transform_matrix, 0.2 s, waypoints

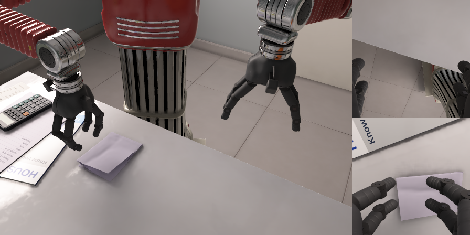R 551 -101 78, 0 0 -100, -89 45 0, 43, tips 18 -30 146, 18 29 146, -18 29 147, -18 -29 147. L 560 320 190, 0 0 -100, -16 -99 0, 126, tips 18 74 147, 18 -74 147, -18 -74 147, -18 74 147. Camera 1118 184 620, -77 -7 -63, -9 100 1
right matrix: -0.452 -0.892 -0.001 0.551 -0.892 0.452 0.004 -0.101 -0.003 0.003 -1.000 0.078; gripper: 0.043; thumb: 0.018 -0.030 0.146; index: 0.018 0.029 0.146; middle: -0.018 0.029 0.147; ring: -0.018 -0.029 0.147
left matrix: 0.987 -0.160 0.002 0.560 -0.160 -0.987 0.001 0.320 0.002 -0.001 -1.000 0.190; gripper: 0.126; thumb: 0.018 0.074 0.147; index: 0.018 -0.074 0.147; middle: -0.018 -0.074 0.147; ring: -0.018 0.074 0.147

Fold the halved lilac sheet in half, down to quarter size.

right matrix: -0.471 -0.882 0.001 0.549 -0.882 0.471 0.002 -0.081 -0.003 0.000 -1.000 0.068; gripper: 0.060; thumb: 0.018 -0.038 0.146; index: 0.018 0.038 0.146; middle: -0.018 0.038 0.146; ring: -0.018 -0.038 0.147
left matrix: 0.987 -0.160 0.002 0.560 -0.160 -0.987 0.001 0.320 0.002 -0.001 -1.000 0.189; thumb: 0.018 0.074 0.146
